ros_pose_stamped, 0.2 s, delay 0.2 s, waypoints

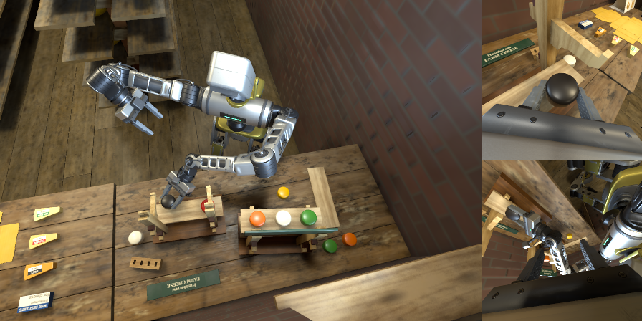R 300 -244 395, 2 60 -80, -100 0 -3, 69. L 503 -160 148, 74 -35 -57, -44 -90 -3, 57. Base. Camera 693 168 1119, -43 -9 -90, -28 96 4
right_pose: {position: {x: 0.2996, y: -0.2442, z: 0.3948}, orientation: {x: -0.675, y: 0.665, z: 0.215, w: 0.235}}
right_gripper: {position: 0.0690}
left_pose: {position: {x: 0.5027, y: -0.1599, z: 0.1484}, orientation: {x: 0.862, y: -0.209, z: 0.452, w: 0.091}}
left_gripper: {position: 0.0568}
base: {forward: 0.0000, left: 0.0000, turn_left: 0.000}

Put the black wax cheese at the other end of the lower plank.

right_pose: {position: {x: 0.2993, y: -0.2445, z: 0.3953}, orientation: {x: -0.675, y: 0.665, z: 0.215, w: 0.235}}
left_pose: {position: {x: 0.5472, y: -0.1700, z: 0.1424}, orientation: {x: 0.862, y: -0.210, z: 0.452, w: 0.093}}
left_gripper: {position: 0.0511}
